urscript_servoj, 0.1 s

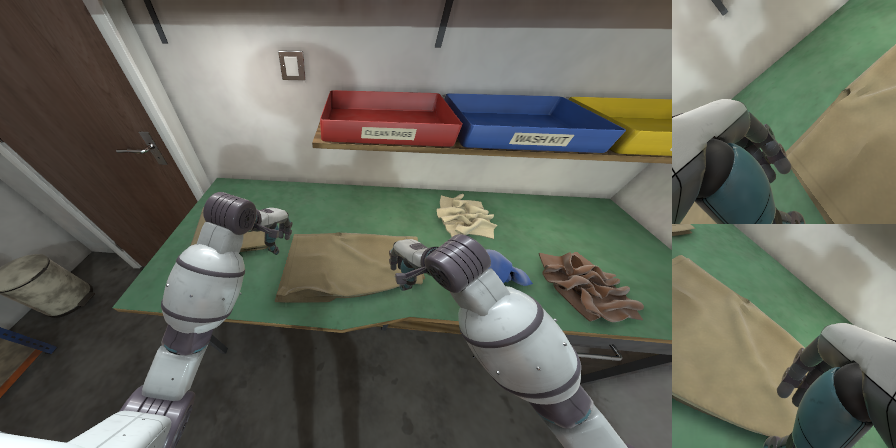R joints 32 34 -25 133 22 -90 30, 549 -144 899, -1 0 -100, 98 22 -1, 45, tips 22 25 153, 29 91 154, 6 91 154. L joints 32 20 -4 122 23 -93 5, 633 236 903, -1 0 -100, -98 19 1, 45, tips 22 -26 153, 30 -91 154, 6 -91 154. Torso joints 500. Base. Head 6 46. Camera 183 8 1469, 70 7 -72, 10 -100 0
servoj([0.5507, 0.5889, -0.4349, 2.3229, 0.3898, -1.5689, 0.5207]) # right
rq_move(158) # right
set_thumb([0.022, 0.025, 0.153]) # right
set_index([0.029, 0.091, 0.154]) # right
set_middle([0.006, 0.091, 0.154]) # right
servoj([0.5536, 0.3497, -0.0712, 2.1240, 0.3958, -1.6261, 0.0914]) # left
rq_move(159) # left
set_thumb([0.022, -0.026, 0.153]) # left
set_index([0.030, -0.091, 0.154]) # left
set_middle([0.006, -0.091, 0.154]) # left
set_torso([0.500])
set_base([0.000, 0.000, 0.0000])
set_head([0.0984, 0.7974])

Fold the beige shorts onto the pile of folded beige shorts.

servoj([0.5576, 0.5538, -0.4712, 2.3297, 0.3376, -1.5981, 0.5481]) # right
rq_move(166) # right
set_thumb([0.022, 0.029, 0.153]) # right
set_index([0.029, 0.088, 0.154]) # right
set_middle([0.006, 0.089, 0.154]) # right
servoj([0.5998, 0.2989, -0.1445, 2.0871, 0.3097, -1.6219, 0.1395]) # left
rq_move(176) # left
set_thumb([0.022, -0.035, 0.152]) # left
set_index([0.030, -0.085, 0.153]) # left
set_middle([0.006, -0.087, 0.153]) # left
